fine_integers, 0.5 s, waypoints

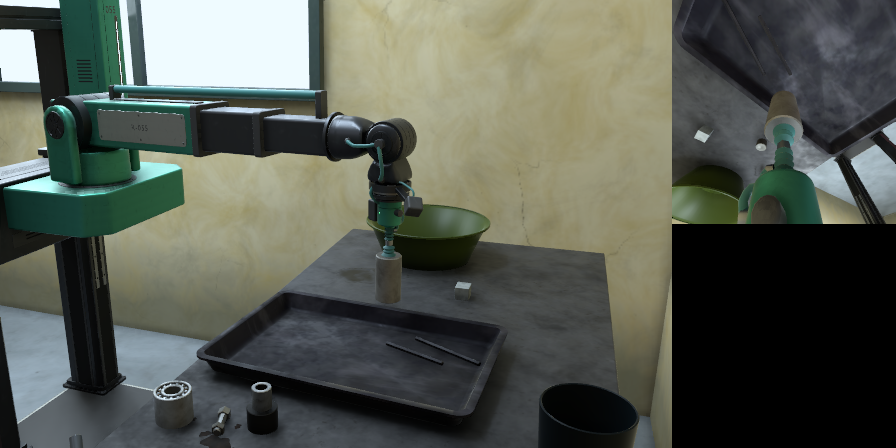R 745 -125 155, 0 0 -100, -61 -79 0, 0. Camera 1017 -1131 508, -33 90 -28, 94 34 0
74543,-12501,15495,-29714,10170,28,0

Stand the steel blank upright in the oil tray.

72526,-21767,10814,-28959,12089,42,0
